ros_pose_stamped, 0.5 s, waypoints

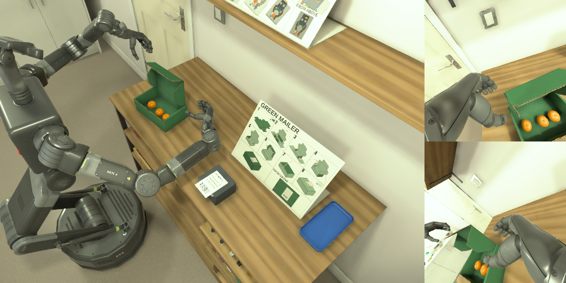R 602 -221 1000, -22 97 -14, 98 22 0, 63, tips 15 8 125, 21 86 125, 4 85 125, -12 85 122, -28 92 108. L 561 143 1104, 5 -32 -95, -99 -17 0, 63, tips 15 -8 124, 21 -86 125, 4 -86 125, -13 -86 122, -27 -88 109. Base. Camera 98 -1039 1932, 38 51 -78, 80 -60 0
right_pose: {position: {x: 0.6017, y: -0.2212, z: 1.0005}, orientation: {x: -0.472, y: -0.589, z: -0.409, w: 0.513}}
right_gripper: {position: 0.0628}
right_thumb: {thumb_x: 0.0151, thumb_y: 0.0078, thumb_z: 0.1247}
right_index: {index_x: 0.0209, index_y: 0.0858, index_z: 0.1251}
right_middle: {middle_x: 0.0040, middle_y: 0.0853, middle_z: 0.1254}
right_ring: {ring_x: -0.0121, ring_y: 0.0853, ring_z: 0.1221}
right_little: {little_x: -0.0276, little_y: 0.0925, little_z: 0.1080}
left_pose: {position: {x: 0.5612, y: 0.1428, z: 1.1038}, orientation: {x: 0.755, y: -0.635, z: 0.124, w: 0.107}}
left_gripper: {position: 0.0630}
left_thumb: {thumb_x: 0.0152, thumb_y: -0.0076, thumb_z: 0.1242}
left_index: {index_x: 0.0213, index_y: -0.0858, index_z: 0.1248}
left_middle: {middle_x: 0.0043, middle_y: -0.0856, middle_z: 0.1252}
left_ring: {ring_x: -0.0127, ring_y: -0.0861, ring_z: 0.1215}
left_little: {little_x: -0.0273, little_y: -0.0878, little_z: 0.1090}
base: {forward: 0.0000, left: 0.0000, turn_left: 0.000}

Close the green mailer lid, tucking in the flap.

right_pose: {position: {x: 0.6012, y: -0.2220, z: 1.0004}, orientation: {x: -0.473, y: -0.589, z: -0.408, w: 0.513}}
right_thumb: {thumb_x: 0.0150, thumb_y: 0.0079, thumb_z: 0.1247}
right_index: {index_x: 0.0208, index_y: 0.0867, index_z: 0.1253}
right_middle: {middle_x: 0.0045, middle_y: 0.0855, middle_z: 0.1252}
right_ring: {ring_x: -0.0120, ring_y: 0.0855, ring_z: 0.1221}
right_little: {little_x: -0.0276, little_y: 0.0877, little_z: 0.1091}
left_pose: {position: {x: 0.6027, y: 0.0577, z: 1.1205}, orientation: {x: 0.764, y: -0.645, z: 0.001, w: 0.000}}
left_gripper: {position: 0.0640}
left_thumb: {thumb_x: 0.0153, thumb_y: -0.0074, thumb_z: 0.1242}
left_index: {index_x: 0.0208, index_y: -0.0854, index_z: 0.1246}
left_middle: {middle_x: 0.0042, middle_y: -0.0858, middle_z: 0.1253}
left_little: {little_x: -0.0281, little_y: -0.0878, little_z: 0.1093}
base: {forward: 0.0002, left: 0.0005, turn_left: -0.001}
